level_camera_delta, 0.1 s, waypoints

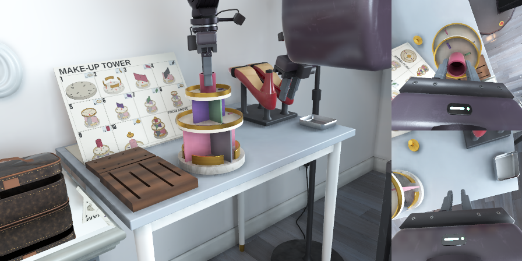R 252 238 987, -15 94 31, 90 0 44, 20. L 21 162 892, 1 100 0, 3 0 -100, 41. Base. Camera 389, -2 32 95, 100 6 0

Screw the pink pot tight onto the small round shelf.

R500500500500499501500 L500500500500555500495 B500500500
